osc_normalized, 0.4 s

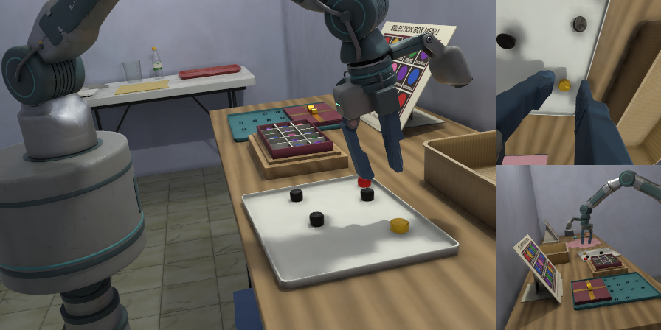R 486 -553 105, 20 -6 -98, 93 -31 21, 35. Base. Camera -7 -1086 376, 39 86 -33, 89 -44 -11

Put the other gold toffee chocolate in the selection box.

[-0.012, -0.190, -0.311, -0.009, -0.026, 0.002, 0.22, 0.000, 0.000, 0.000]
